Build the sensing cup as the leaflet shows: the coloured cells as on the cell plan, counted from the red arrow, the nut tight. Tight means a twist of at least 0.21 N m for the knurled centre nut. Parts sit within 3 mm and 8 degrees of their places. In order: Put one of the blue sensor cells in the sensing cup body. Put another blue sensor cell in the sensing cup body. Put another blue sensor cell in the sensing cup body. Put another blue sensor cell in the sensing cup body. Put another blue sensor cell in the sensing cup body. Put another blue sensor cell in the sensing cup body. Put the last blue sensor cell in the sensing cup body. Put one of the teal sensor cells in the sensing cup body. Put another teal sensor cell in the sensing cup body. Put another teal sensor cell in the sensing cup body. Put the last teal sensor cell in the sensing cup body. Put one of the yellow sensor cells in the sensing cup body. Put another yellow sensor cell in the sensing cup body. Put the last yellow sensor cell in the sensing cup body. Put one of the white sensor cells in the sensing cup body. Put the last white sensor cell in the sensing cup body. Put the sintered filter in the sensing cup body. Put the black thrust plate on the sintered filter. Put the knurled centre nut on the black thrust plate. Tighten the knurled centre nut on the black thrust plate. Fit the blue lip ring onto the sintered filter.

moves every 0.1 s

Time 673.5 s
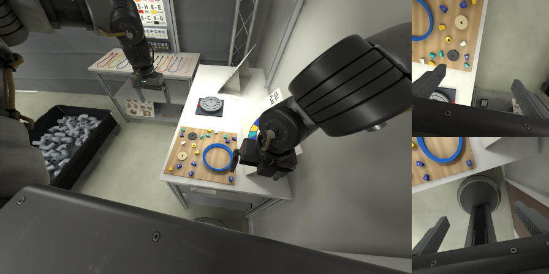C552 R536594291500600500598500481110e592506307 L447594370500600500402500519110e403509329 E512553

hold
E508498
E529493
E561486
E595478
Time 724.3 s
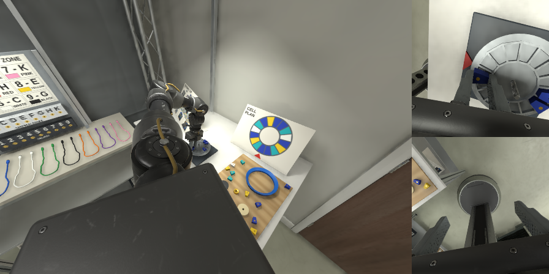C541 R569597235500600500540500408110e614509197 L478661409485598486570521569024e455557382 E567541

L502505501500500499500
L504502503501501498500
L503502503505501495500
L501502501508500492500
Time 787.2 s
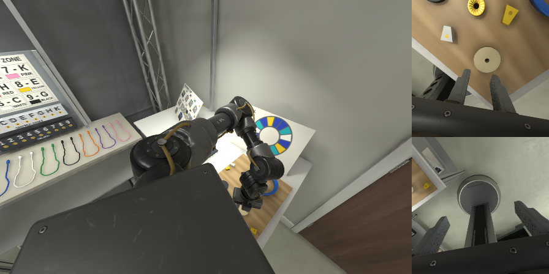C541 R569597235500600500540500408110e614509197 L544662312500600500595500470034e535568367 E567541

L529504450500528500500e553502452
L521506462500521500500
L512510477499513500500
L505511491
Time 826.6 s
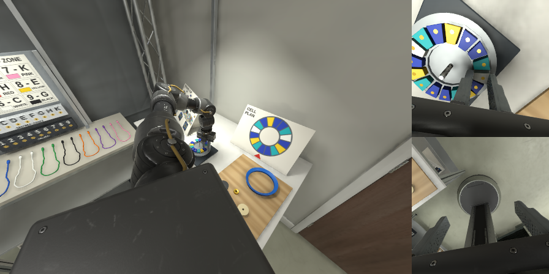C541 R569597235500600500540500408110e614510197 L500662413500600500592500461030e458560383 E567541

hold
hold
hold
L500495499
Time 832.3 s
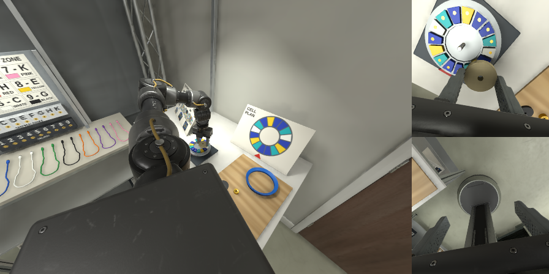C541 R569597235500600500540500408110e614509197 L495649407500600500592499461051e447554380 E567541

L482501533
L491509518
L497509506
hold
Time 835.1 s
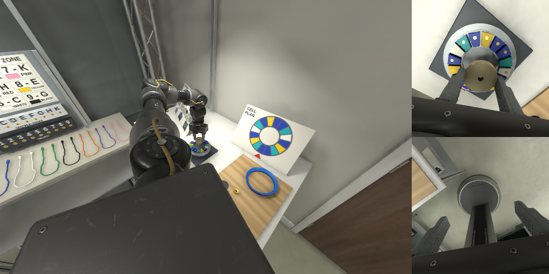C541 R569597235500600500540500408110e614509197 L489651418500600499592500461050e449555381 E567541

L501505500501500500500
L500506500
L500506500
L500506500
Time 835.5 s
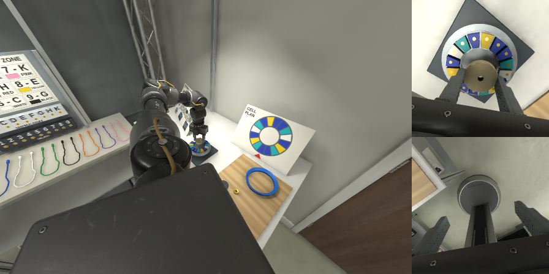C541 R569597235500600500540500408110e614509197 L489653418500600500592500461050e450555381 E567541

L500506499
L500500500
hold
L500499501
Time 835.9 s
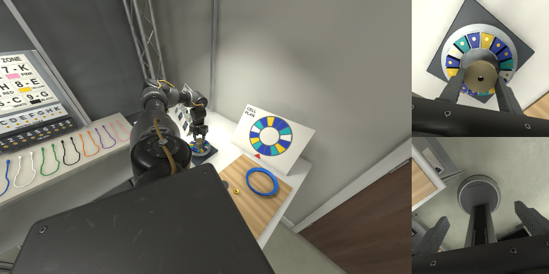C541 R569597235500600500540500408110e614509197 L489653418500600500592500461050e450555381 E567541

hold
hold
hold
L500494499
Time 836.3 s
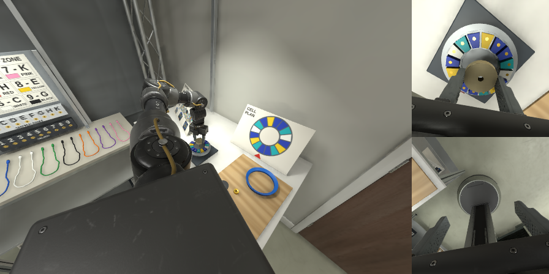C541 R569597235500600500540500408110e614509197 L489653418500600500592500461049e450555381 E567541

L499491500
L499492500
hold
L500499499
hold
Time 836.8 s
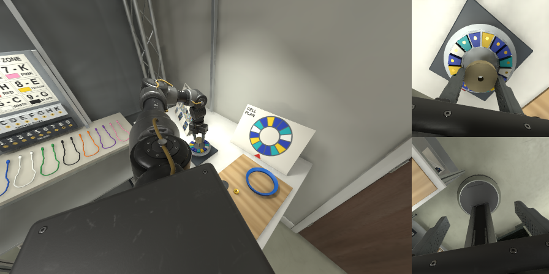C541 R569597235500600500540500408110e614509197 L488651418500600500592500461049e449555381 E567541

hold
L500501500
L501503500499500500500
L501505500
L501506500
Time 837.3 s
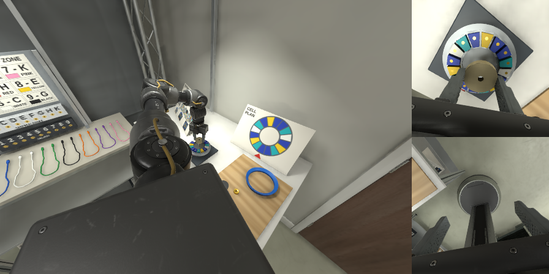C541 R569597235500600500540500408110e614509197 L489651418500600500592500461049e450555381 E567541

L500507500
L500506500
L500506500
L500500500
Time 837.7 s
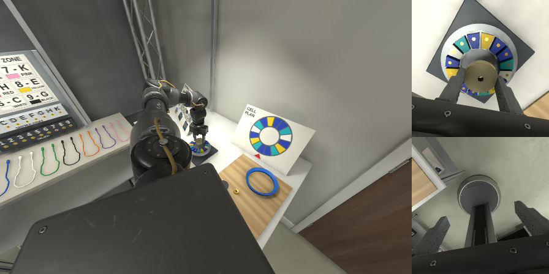C541 R569597235500600500540500408110e614509197 L489654418500600500592500461050e450555381 E567541

hold
hold
hold
hold
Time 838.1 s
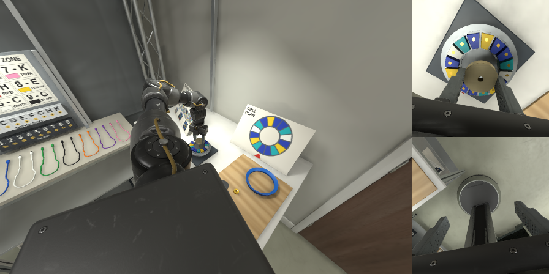C541 R569597235500600500540500408110e614509197 L489654418500600499592500461049e450555381 E567541

hold
L499495499
L499491500501500500500
L499491500
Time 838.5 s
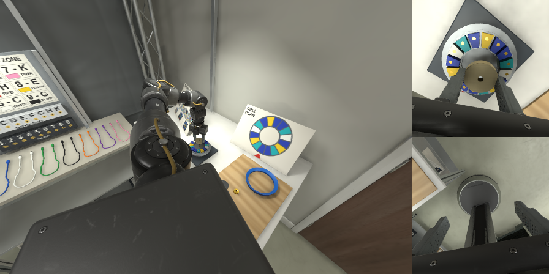C541 R569597235500600500540500408110e614509197 L488652418500600500592500461049e449555381 E567541

hold
hold
hold
hold
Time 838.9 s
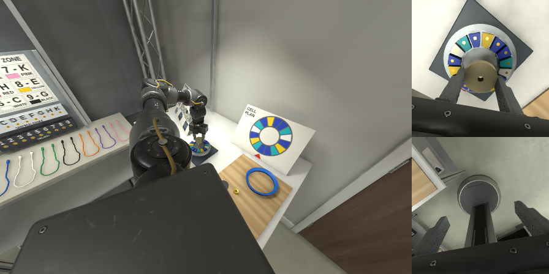C541 R569597235500600500540500408110e614509197 L488651418500600500592500461049e449555381 E567541

L500501500
L500503499
L501505498
L501506498
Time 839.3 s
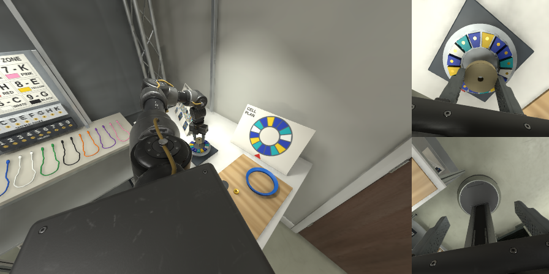C541 R569597235500600500540500408110e614509197 L489652418500600500592500461049e449555381 E567541

L500507499
L499507500
L499506500
L500500500
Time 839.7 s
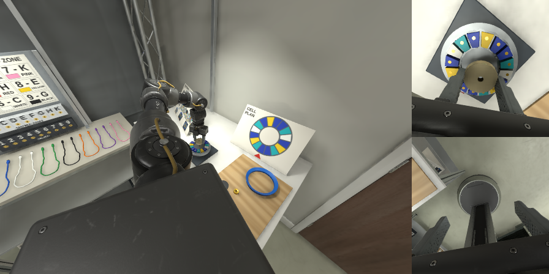C541 R569597235500600500540500408110e614510198 L489654418500600501592500461050e450555381 E567541

hold
hold
hold
hold
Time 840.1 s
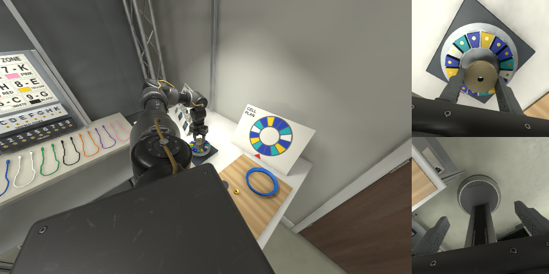C541 R569597235500600500540500408110e614509197 L489654418500600500592500461049e450555381 E567541

hold
L499494500
L499490501499501500500
L499491500
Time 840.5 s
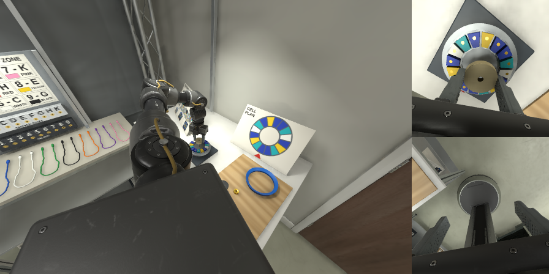C541 R569597235500600500540500408110e614509197 L489653418500600500592500461049e449555381 E567541

hold
hold
hold
hold
L500502501501499501500
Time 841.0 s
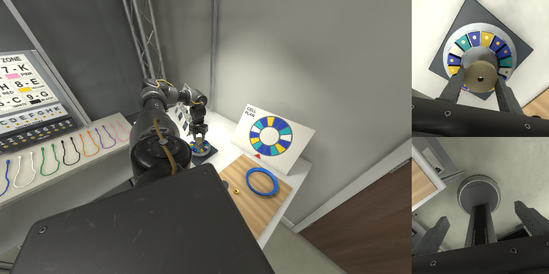C541 R569597235500600500540500408110e614509197 L488651418500600499592500460049e449555381 E567541

L501504502
L501506501
L500506501
L500506500
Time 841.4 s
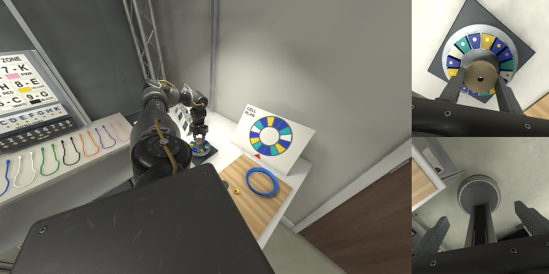C541 R569597235500600500540500408110e614509197 L488653418499600500592501461049e450555381 E567541

L500506500
L500506499
L500500499
L500499500
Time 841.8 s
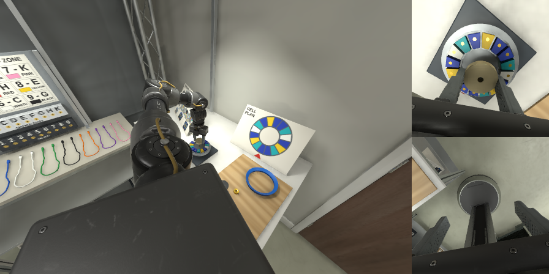C541 R569597235500600500540500408110e614509197 L489654419499600500592501461050e451555382 E567541

hold
hold
hold
hold
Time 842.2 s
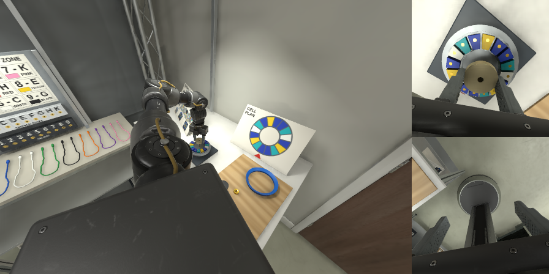C541 R569597235500600500540500408110e614509197 L489654418499600500592501461049e451555381 E567541

L500500499
hold
L500502500
L500503500
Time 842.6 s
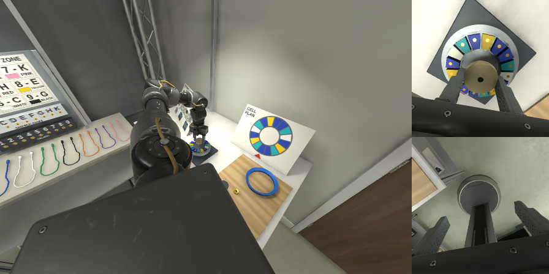C541 R569597235500600500540500408110e614509197 L489654418499600500592501461049e451555381 E567541

L500503499
hold
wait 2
L500503501
hold
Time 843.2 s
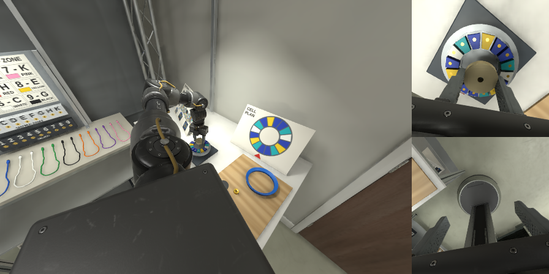C541 R569597235500600500540500408110e614509197 L489654419499600500592501461049e451556382 E567541

L500503499
hold
L499503500
L499502501
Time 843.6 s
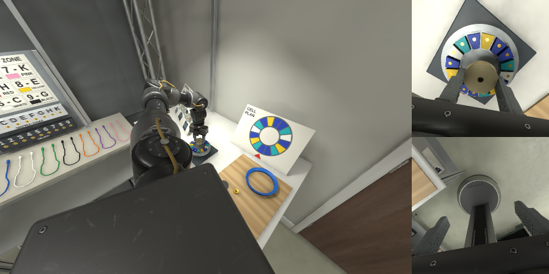C541 R569597235500600500540500408110e614509197 L489654418499600500592501461049e451555381 E567541

hold
L498503502
L499503503
hold
L500503503
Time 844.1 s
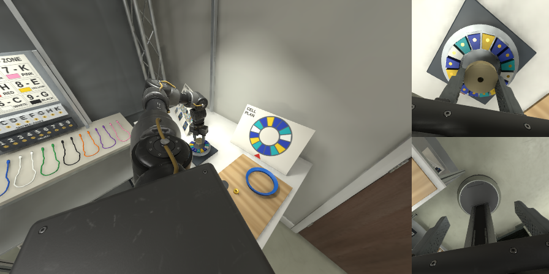C540 R569597235500600500540500408110e614509198 L488654419499600500592501460049e451556382 E567541

L501503502
L502503501
hold
L502503500
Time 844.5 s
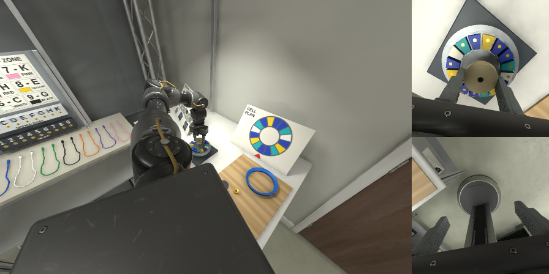C541 R569597235500600500540500408110e614509197 L489654419499600500592501461049e451556382 E567541

L503503499
L503503498
L502502498
L500502498
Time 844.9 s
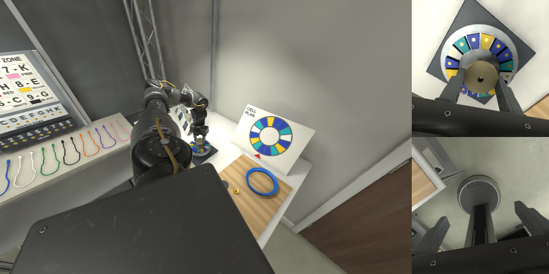C541 R569597235500600500540500408110e614509197 L489654419499600501592501461049e451556382 E567541

L499503498
L498503499
L497502499
L496502500
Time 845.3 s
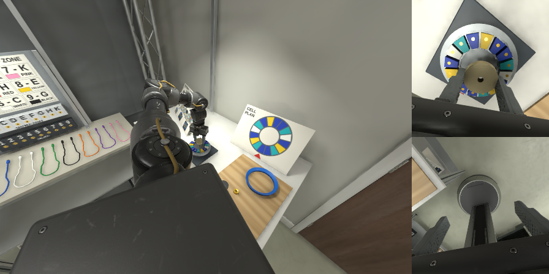C541 R569597235500600500540500408110e614509197 L489654418499600501592501460049e450555381 E567541

L495503500
L496503502
L496503503
L500501501
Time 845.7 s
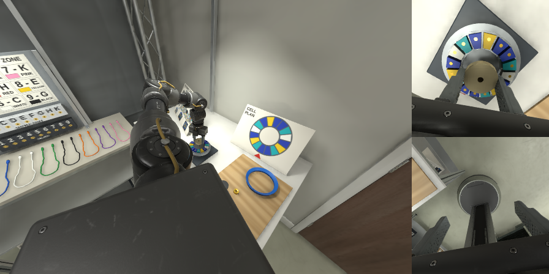C541 R569597235500600500540500408110e614509197 L488655418499600500592500460049e450556381 E567541

L500500500
L500501499
L500502499
L500503500
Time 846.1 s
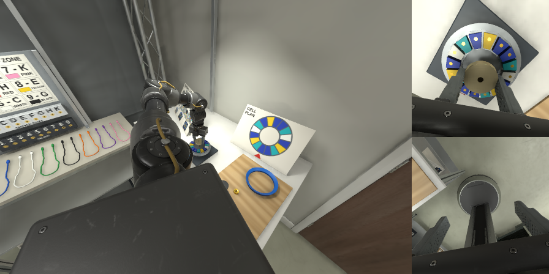C541 R569597235500600500540500408110e614509197 L488655418499600500592501461049e450556381 E567541

L500502500
L500502500
L500502500
L500503500
